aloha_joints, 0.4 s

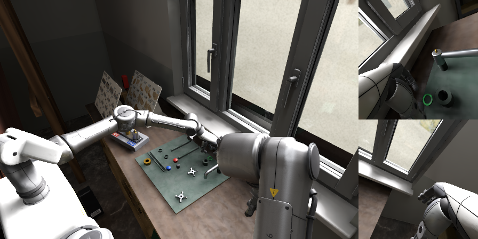R joints 86 109 -46 102 -89 98 -137, 455 -482 1223, 0 1 -100, 88 -47 0, 104, tips 9 -10 133, 25 112 135, 7 113 135, -11 113 131. L joints 88 24 -92 56 108 -38 -10, 816 -20 824, 0 0 -100, -59 81 0, 16, tips 16 -28 122, 18 -74 124, 7 -47 80, -11 -44 71. Torso joints 619. Base. Camera 101 -566 1690, 55 61 -57, 71 -70 -5
[1.543, 0.414, -1.603, 0.972, 1.881, -0.656, -0.181, 0.15, 0.016, -0.028, 0.122, 0.018, -0.074, 0.124, 0.007, -0.047, 0.080, -0.011, -0.044, 0.071, 1.503, 1.904, -0.794, 1.777, -1.554, 1.714, -2.386, 1.00, 0.009, -0.010, 0.133, 0.025, 0.112, 0.135, 0.007, 0.113, 0.135, -0.011, 0.113, 0.131, 0.619, 0.000, 0.000, 0.000]

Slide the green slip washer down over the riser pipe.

[1.509, 0.398, -1.618, 0.982, 1.847, -0.620, -0.162, 0.15, 0.016, -0.028, 0.122, 0.017, -0.074, 0.124, 0.007, -0.047, 0.080, -0.011, -0.044, 0.071, 1.502, 1.904, -0.794, 1.778, -1.554, 1.714, -2.386, 1.00, 0.009, -0.010, 0.133, 0.025, 0.112, 0.135, 0.007, 0.113, 0.135, -0.011, 0.113, 0.131, 0.619, 0.000, 0.000, 0.000]
